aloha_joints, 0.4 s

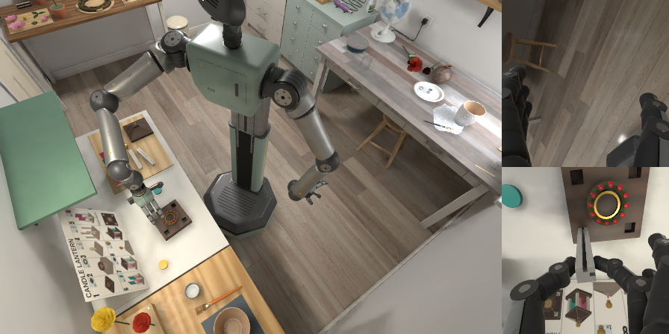R joints 72 31 -94 82 -73 -14 73, 551 -172 953, 3 1 -100, 41 91 2, 13, tips 0 -17 144, 23 78 145, 0 14 146, -23 78 145. L joints 5 46 -83 67 -60 -47 -77, -24 493 703, -52 51 -68, 77 -7 -64, 126, tips 0 76 145, 23 -74 147, 0 -74 147, -23 -74 147. Torso joints 925. Base. Camera 816 434 2105, -49 -22 -84, -45 89 3
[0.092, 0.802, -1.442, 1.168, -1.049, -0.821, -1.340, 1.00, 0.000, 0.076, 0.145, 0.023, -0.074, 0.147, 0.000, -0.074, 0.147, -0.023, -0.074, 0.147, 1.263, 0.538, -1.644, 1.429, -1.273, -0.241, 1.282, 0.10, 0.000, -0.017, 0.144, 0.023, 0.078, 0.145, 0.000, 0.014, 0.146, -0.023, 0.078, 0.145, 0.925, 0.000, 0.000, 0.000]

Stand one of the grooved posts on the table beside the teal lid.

[0.092, 0.806, -1.440, 1.178, -1.057, -0.825, -1.333, 1.00, 0.000, 0.076, 0.145, 0.023, -0.074, 0.147, 0.000, -0.074, 0.147, -0.023, -0.074, 0.147, 1.363, 0.602, -1.700, 1.542, -1.290, -0.179, 1.344, 0.00, 0.000, 0.007, 0.133, 0.023, 0.078, 0.145, 0.000, -0.021, 0.125, -0.023, 0.077, 0.145, 0.924, 0.000, 0.000, 0.000]
